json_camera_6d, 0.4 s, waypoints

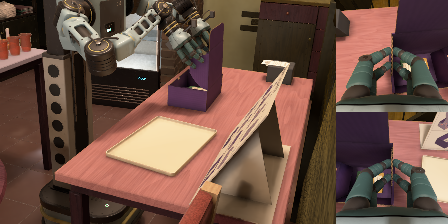R 106 -178 1467, 63 77 10, -30 35 -89, 0, tips 19 -6 131, 19 8 131, -19 7 131, -19 -8 131. L 186 -253 1652, 58 82 1, -46 34 -82, 0, tips 19 7 130, 19 -7 131, -19 -7 130, -19 7 131. Base. Camera 1366, 3 -92 -39
{"right": {"position": [0.106, -0.178, 1.467], "rotation": [0.717, -0.528, -0.454, -0.300, 0.354, -0.886], "gripper": 0.000, "thumb": [0.019, -0.006, 0.131], "index": [0.019, 0.008, 0.131], "middle": [-0.019, 0.007, 0.131], "ring": [-0.019, -0.008, 0.131]}, "left": {"position": [0.186, -0.253, 1.652], "rotation": [0.673, -0.471, -0.570, -0.461, 0.336, -0.821], "gripper": 0.000, "thumb": [0.019, 0.007, 0.130], "index": [0.019, -0.007, 0.131], "middle": [-0.019, -0.007, 0.130], "ring": [-0.019, 0.007, 0.131]}, "base": [0.000, 0.000, 0.000]}

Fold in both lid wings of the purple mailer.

{"right": {"position": [0.107, -0.170, 1.446], "rotation": [0.746, -0.661, -0.073, 0.209, 0.338, -0.918], "gripper": 0.025, "thumb": [0.019, -0.025, 0.131], "index": [0.019, 0.025, 0.131], "middle": [-0.019, 0.026, 0.131], "ring": [-0.019, -0.025, 0.131]}, "left": {"position": [0.204, -0.259, 1.666], "rotation": [0.404, -0.345, -0.847, -0.838, 0.231, -0.494], "gripper": 0.024, "thumb": [0.019, 0.024, 0.130], "index": [0.019, -0.024, 0.130], "middle": [-0.019, -0.025, 0.130], "ring": [-0.019, 0.024, 0.131]}, "base": [0.000, 0.000, 0.000]}
